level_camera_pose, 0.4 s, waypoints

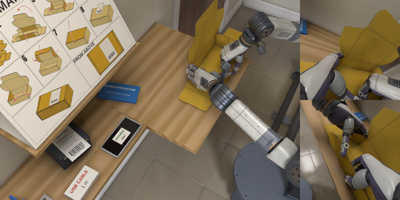R 320 972 895, 17 98 -4, -98 17 -2, 0, tips 19 38 123, 24 55 124, 3 43 123, -12 49 122, -28 50 109. L 232 934 874, 43 41 80, 90 -12 -43, 96, tips 17 30 112, 19 -124 112, 3 -123 114, -13 -124 111, -29 -120 89. Base. Camera 1809, 0 79 61, 100 0 0
R580743474517598496402517498000t500500500i500500500m500500500r500500500l500500500 L558734469543541580590488457096t500500500i500500500m500500500r500500500l500500500 B500500500

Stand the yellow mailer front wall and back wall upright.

R580744473518598496402518497000t491530484i496486494m502498498r500501500l500501500 L559735469544541580589490456096t499495503i501504503m501499500r500505504l500501501
